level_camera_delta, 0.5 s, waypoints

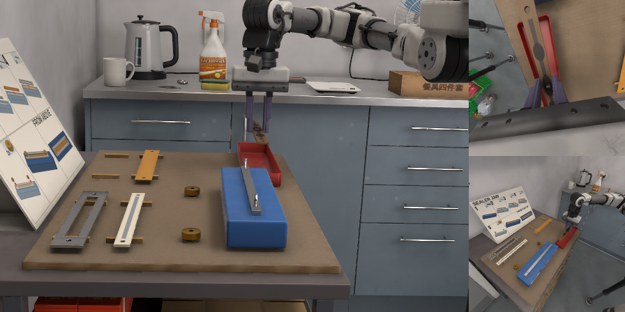R 56 240 1285, 0 100 -1, -100 0 -5, 21. Base. Camera 349, 1 23 97, 100 -4 0

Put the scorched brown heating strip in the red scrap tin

R502565523501500500494 B500500500
